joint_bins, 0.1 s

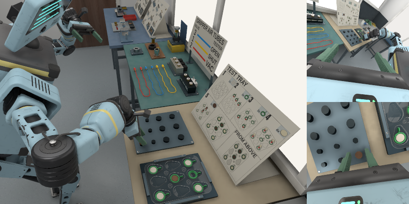R joints -18 102 41 131 -114 69 73, 459 -385 41, 40 -11 -91, -28 -96 0, 42. L joints 84 46 -14 138 -83 71 29, 396 113 297, 30 -89 -35, -84 -42 35, 110. Torso joints 330. Base. Camera 238 -961 735, 33 70 -63, 91 -42 0

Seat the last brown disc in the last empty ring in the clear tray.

128 128 128 128 128 128 128 97 128 128 128 128 128 128 128 255 128 128 128 128
